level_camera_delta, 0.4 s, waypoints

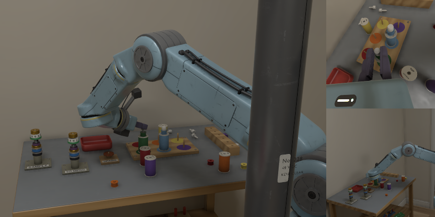R -63 394 1148, 64 42 65, 71 0 -70, 13. Base. Camera 1297, 0 28 96, 100 0 0

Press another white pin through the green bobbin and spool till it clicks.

R500514501500500500487 B500500500
